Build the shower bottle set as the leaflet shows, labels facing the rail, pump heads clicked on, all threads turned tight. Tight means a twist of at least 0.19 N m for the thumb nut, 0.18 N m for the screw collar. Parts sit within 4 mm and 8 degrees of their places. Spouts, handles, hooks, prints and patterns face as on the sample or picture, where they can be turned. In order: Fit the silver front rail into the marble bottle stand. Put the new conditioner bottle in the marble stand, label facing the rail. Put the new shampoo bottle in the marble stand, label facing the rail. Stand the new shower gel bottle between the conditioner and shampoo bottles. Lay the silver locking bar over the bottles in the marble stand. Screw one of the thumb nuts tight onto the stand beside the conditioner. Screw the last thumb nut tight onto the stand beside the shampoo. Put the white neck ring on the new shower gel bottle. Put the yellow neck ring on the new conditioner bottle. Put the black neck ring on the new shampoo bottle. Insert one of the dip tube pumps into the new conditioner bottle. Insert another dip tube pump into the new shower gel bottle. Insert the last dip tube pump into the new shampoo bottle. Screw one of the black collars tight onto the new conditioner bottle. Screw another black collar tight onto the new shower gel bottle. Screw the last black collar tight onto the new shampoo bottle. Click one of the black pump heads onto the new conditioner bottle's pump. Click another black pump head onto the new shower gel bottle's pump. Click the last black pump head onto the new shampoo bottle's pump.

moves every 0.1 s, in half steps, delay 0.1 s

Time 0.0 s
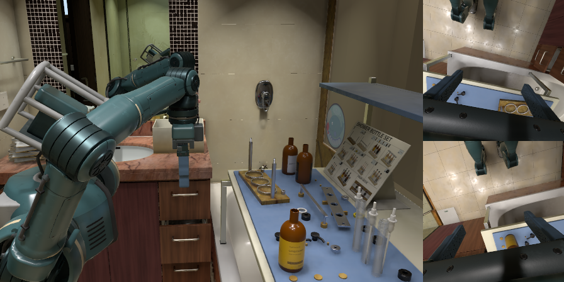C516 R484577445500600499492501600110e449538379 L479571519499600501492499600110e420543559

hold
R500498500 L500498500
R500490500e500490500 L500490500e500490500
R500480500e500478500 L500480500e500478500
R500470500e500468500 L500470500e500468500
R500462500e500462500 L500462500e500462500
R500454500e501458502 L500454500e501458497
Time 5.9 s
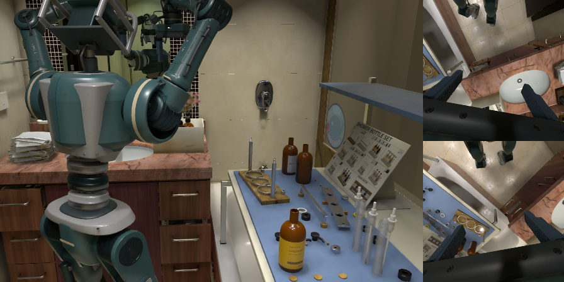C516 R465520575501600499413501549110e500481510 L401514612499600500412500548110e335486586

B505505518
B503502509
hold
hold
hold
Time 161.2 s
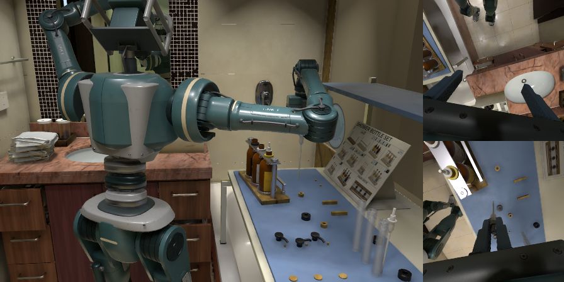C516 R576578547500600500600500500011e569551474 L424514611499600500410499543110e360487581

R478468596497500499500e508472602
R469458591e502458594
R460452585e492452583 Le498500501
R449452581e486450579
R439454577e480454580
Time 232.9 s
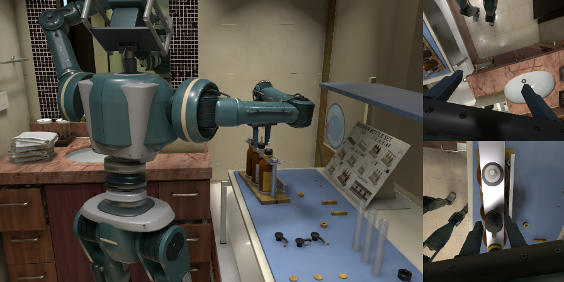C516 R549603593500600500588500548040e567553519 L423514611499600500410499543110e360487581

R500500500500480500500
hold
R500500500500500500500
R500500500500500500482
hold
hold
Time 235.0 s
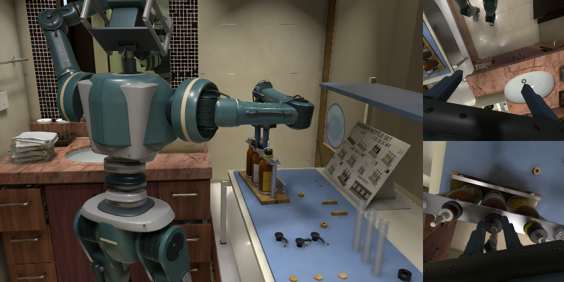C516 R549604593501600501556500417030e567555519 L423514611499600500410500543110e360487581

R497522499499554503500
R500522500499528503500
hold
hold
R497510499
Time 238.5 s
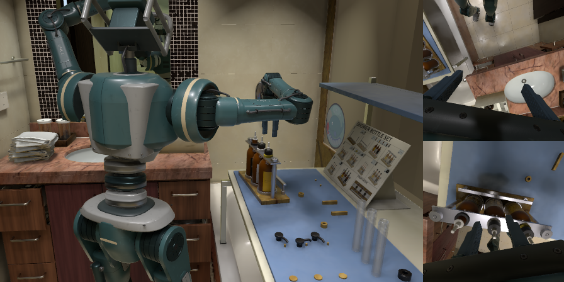C516 R559594596500600500557500418045e566551522 L423514611499600500410499543110e360487581

R580536454500520500500
R578538444500516500500
R573540440499512498500
R569540435499510498500
R566540432500510500500
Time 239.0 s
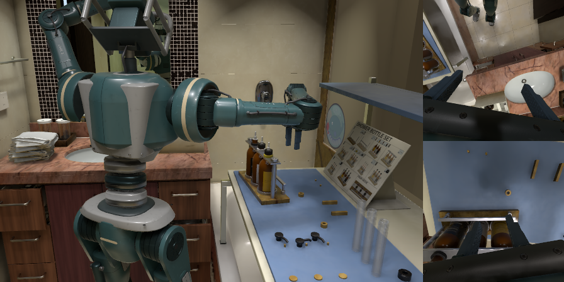C516 R581604582500600499540499409045e570553508 L423514611499600500410499543110e360487581

R563540427500510500500
R562540425500508500500
R559538422502506499500
R556536421500506500500
R551536419500506500500
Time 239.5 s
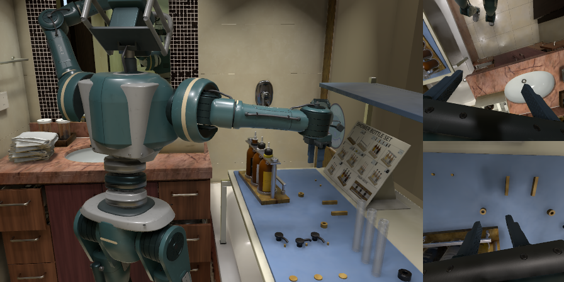C516 R598615562500600500533500406045e571555491 L423514611499600500410500543110e360487581

R550536417499506498500
R548534414499504498500
R546532415500504500500
R545532411500506500500
R543530412
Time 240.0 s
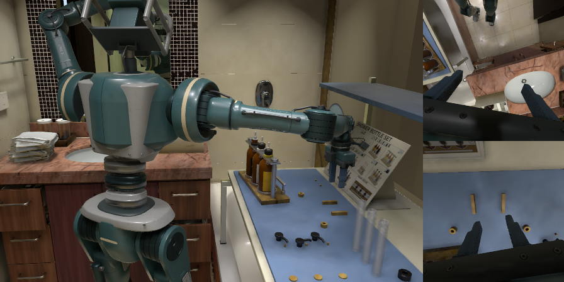C516 R611625538500600500528500404045e570554476 L423514611499600500410500543110e360487581

R540528411500504500500
R537528408500504500500
R533526405500504500500
R531524404500504500500
R530522402500504500500
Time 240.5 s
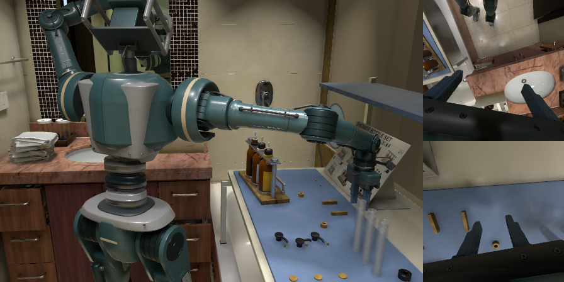C516 R621633512500600500524500403045e567551467 L423514611499600500410499543110e360487581

R527522401
R522518400500504500500
R519516399
R515514398499502498500
R510512398499502498500
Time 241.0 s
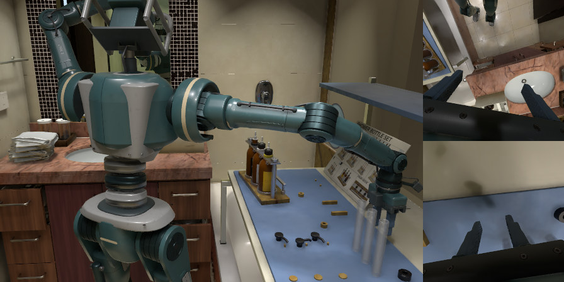C516 R627638484499600500521500402045e565548461 L423514611499600500410499543110e360487581

R506508398500504500500
R501504398
R495502408498502501500
R490502421
R490504445
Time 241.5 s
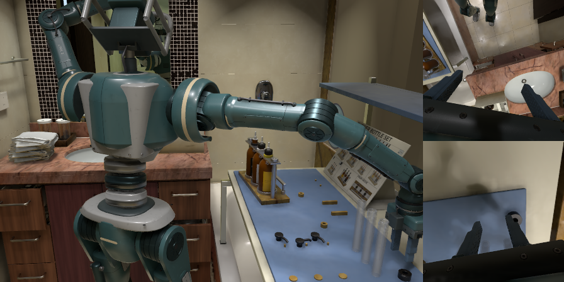C516 R627640456499600499518499402045e563546458 L423514611499600500410499543110e360487581

R490504465
R494504483500502500500
hold
R500500500500500500500
R500500500
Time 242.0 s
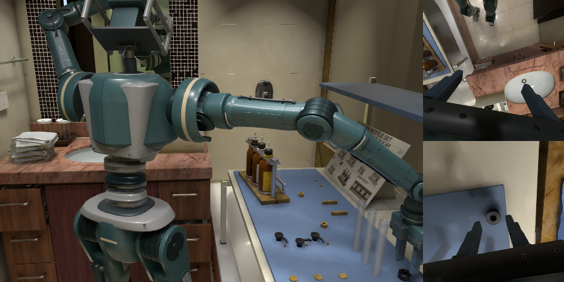C516 R625641447499600499517499402045e562545457 L423514611499600500410499543110e360487581

hold
R500502500
R500510500
R500518500
R500524500
R498526501
R500520500
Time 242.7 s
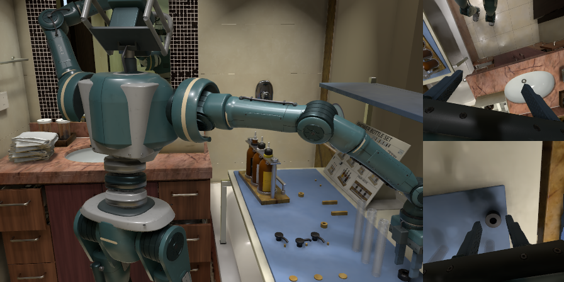C516 R625645447499600499517499402045e563547458 L423514611499600500410499543110e360487581

R500514500
R500508500
hold
hold
hold
R500500500500500500477
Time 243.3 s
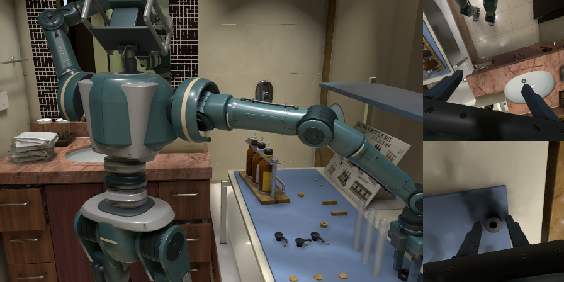C516 R624648447499600499517499402045e564550460 L423514611499600500410499543110e360487581

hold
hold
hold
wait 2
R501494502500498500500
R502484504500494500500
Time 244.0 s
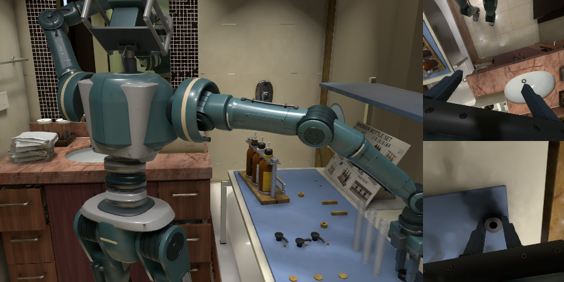C516 R624648447499600499517499402030e564550460 L423514611499600500410499543110e360487581

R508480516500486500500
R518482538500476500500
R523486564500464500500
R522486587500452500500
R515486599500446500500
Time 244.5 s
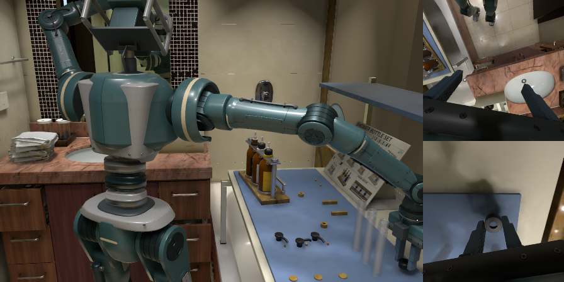C516 R628644456499600499536499407031e564549460 L423514611499600500410499543110e360487581

R504484604500444500500
R492484603500442500500
R484482600500440500500
R477482599501438502500
R470480598503438501500
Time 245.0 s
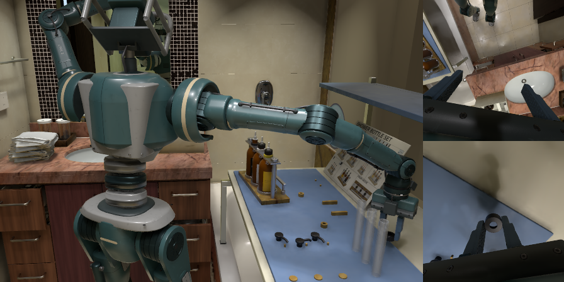C516 R629639484500600499579499439030e565550463 L423514611499600500410499543110e360487581

R463478596502438499500
R461476591500440500500
R455476589501440502500
R453474588501440502500
R451472584500440500500
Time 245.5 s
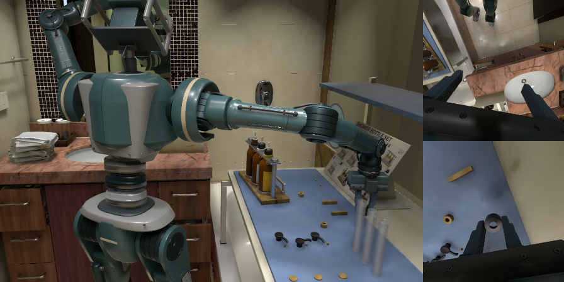C516 R620633510500600500600500494030e566550465 L423514611499600500410499543110e360487581

R447470586500438500500e507502521
R445468585500440500500e510502526
R444466583500440500500e510502531
R442466580501440502500e511506534
R440464581501440502500e510506540
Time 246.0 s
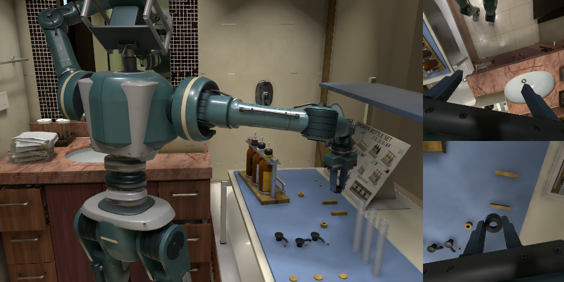C516 R606624534500600500586500551030e568551471 L423514611499600500410499543110e359486581

R439462579500440500500e510504546
R439462577500442500500e508500547
R440460576500442500500
R440458576500442500500
R440458574500442500500
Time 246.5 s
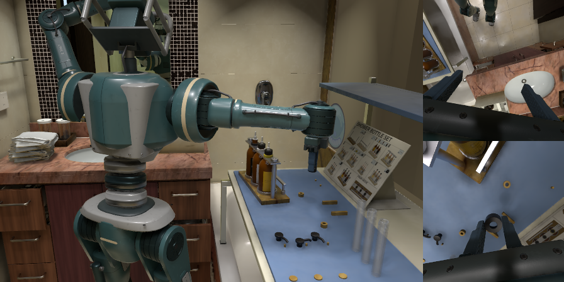C516 R590613557500600500544500590030e571551483 L423514611499600500410499543110e360487581

R438458575500440500500
R438458575500442500500
R437456573501442502500
R439456572501440502500
R439454572500440500500
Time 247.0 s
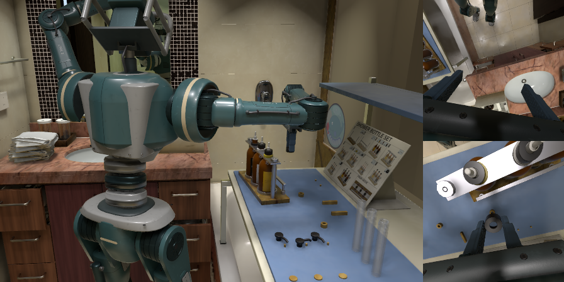C516 R573601578500600500489500599030e571551502 L423514611499600500410499543110e360487581

R438456571500440500500
R440456570500438500500
R443460568500440500500
R446466565500440500500e468476568
R451472560500438500500
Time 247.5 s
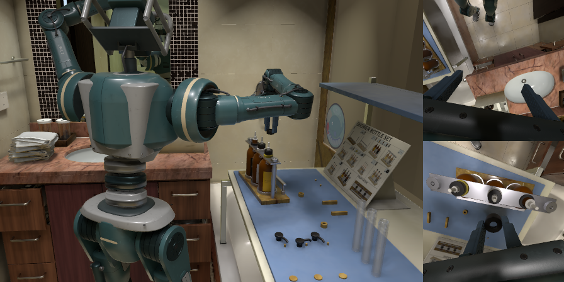C516 R557589598500600500436500577030e566547524 L423514611499600500410499543110e360487581

R455480554502438499500
R464494545502444499500
R474506534500450500500
R485516520500460500500
R493522510500472500500
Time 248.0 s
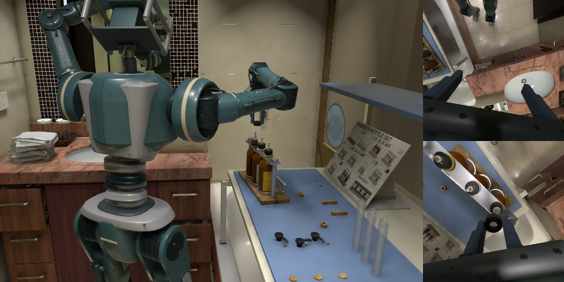C516 R546585612500600499405500532030e558543538 L423514611499600500410499543110e360487581

R497520503500482500500
hold
hold
hold
R501510497
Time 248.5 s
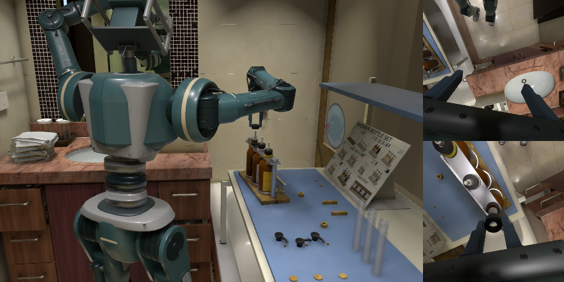C516 R545589613500600499401500517030e557545539 L423514611499600500410499543110e360487581

R501522497498500501500
R502530499
R500530500
R500530500
R500526500
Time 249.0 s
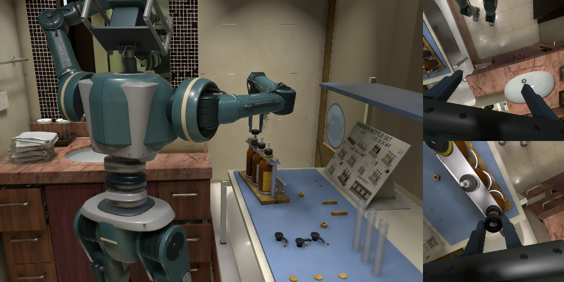C516 R545596613500600499401500517030e557547539 L423514611499600500410499543110e360487581

R500522500
R500516500
hold
hold
R500500500
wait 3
R498502501
R498506501
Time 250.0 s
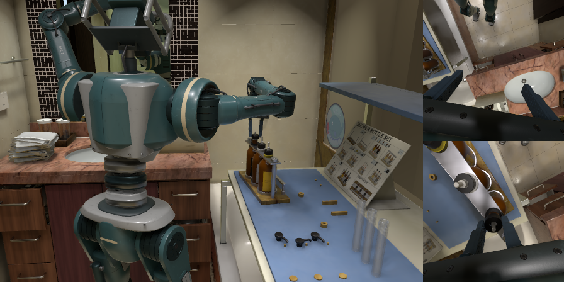C516 R545600613500600499401500517030e557550539 L423514611499600500410499543110e360487581

R500510500
R500512500
R500512500
hold
hold
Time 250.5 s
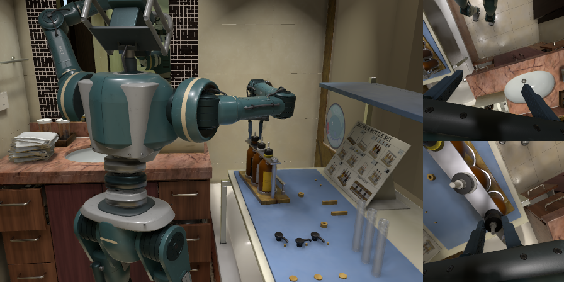C516 R545602613500600499401500517030e557551539 L423514611499600500410499543110e360487581

hold
hold
R500508500501514502500
R500512500501534502500
R500514500500562500500
R500514500500588500500
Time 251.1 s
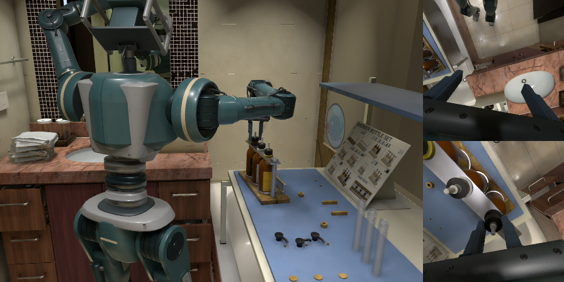C516 R545603613500600499406500534030e557551538 L423514611499600500410499543110e360487581

R500514500500600500500
R502514499501602502500
R500514500501602502500
R500514500500602500500
R500514500500602500500
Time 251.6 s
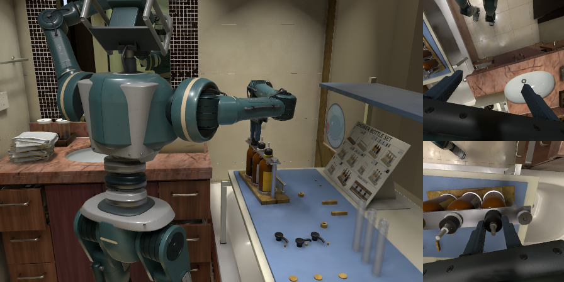C516 R545603613500600500472500596030e558552538 L423514611499600500410499543110e360487581

R500514500501600502500
R500514500501602502500
R500514500500602500500
R500514500500602500500
R500514500500602500500
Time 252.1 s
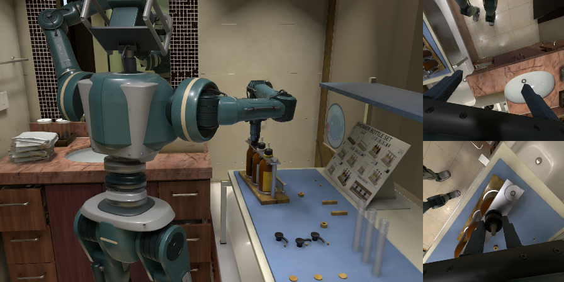C516 R545603612500600500562500578030e558553538 L423514611499600500410499543110e360487581

R500514500500604500500
R498514501500604500500
R498514501500600500500
R500514500500600500500
R501514502500602500500
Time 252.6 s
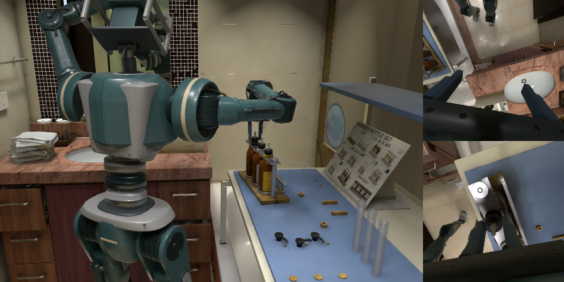C516 R545603612501600500600499494030e558554538 L423514611499600500410499543110e360487581

R499514503500602500500
R498514501500602500500
R500514500500604500500
R501514502500602500500
R501514502500602500500
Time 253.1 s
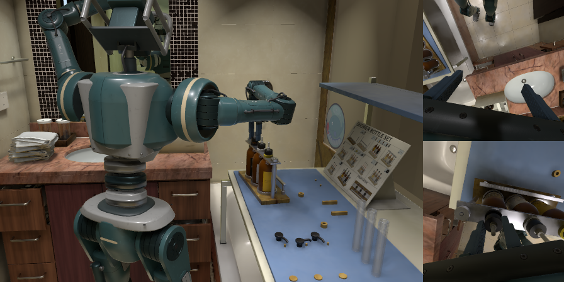C516 R545603613501600500551499414030e557555538 L423514611499600500410499543110e360487581

R501514502500602500500
R501514502500602500500
R501514502500602500500e499506498
R500514500500602500500e501502497
R502514499500602500500e500506500
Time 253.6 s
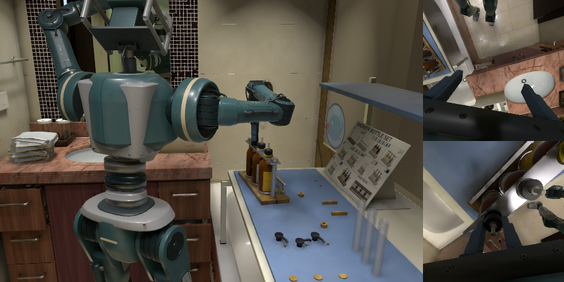C516 R545603613501600499459500409030e556557539 L423514611499600500410499543110e360487581

R503514501501596502500
R501508502501574502500
R500502500500548500500
R500502500500522500500
hold
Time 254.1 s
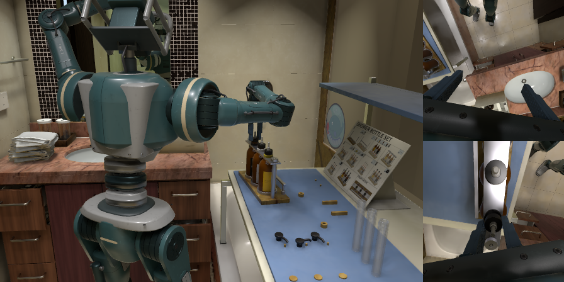C516 R545603613500600499411500454030e556557539 L423514611499600500410499543110e360487581

R502500499500502500500
hold
R501500502500500500510
hold
R500500500
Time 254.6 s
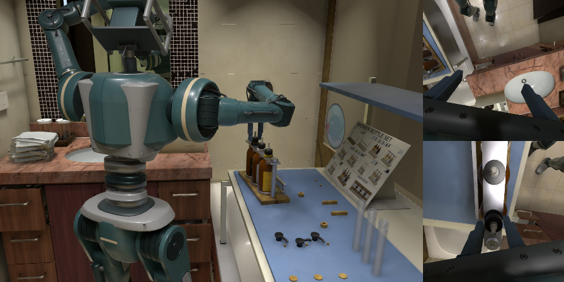C516 R545603613500600499411500455040e556557539 L423514611499600500410499543110e360487581

hold
R500500500500492500500
R500500500500456500500
R498498501500416500500
R500498500501396502500
